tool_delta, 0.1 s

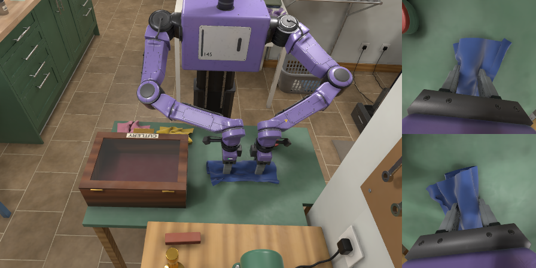R 137 910 673, 0 100 0, 0 0 100, 45. L 264 910 673, 0 100 0, 0 0 -100, 43. Base. Camera 931, 3 73 68, 100 -4 0

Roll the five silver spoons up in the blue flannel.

R485500500500500500499 L514500500500500500499 B500500500
